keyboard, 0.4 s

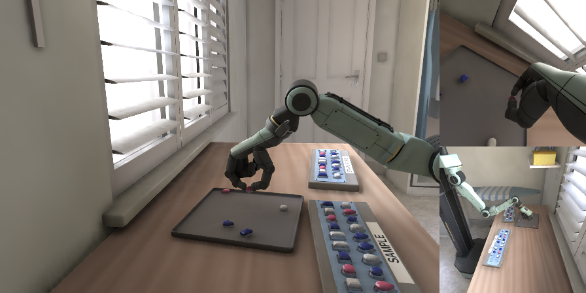R 64 289 769, 0 100 0, -88 0 48, 3, tips 22 38 129, 25 68 131, 8 52 81, -14 50 72. Base. Camera 333, -1 22 97, 100 3 0

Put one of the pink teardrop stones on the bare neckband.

> d66 r6 w37 e15 x3
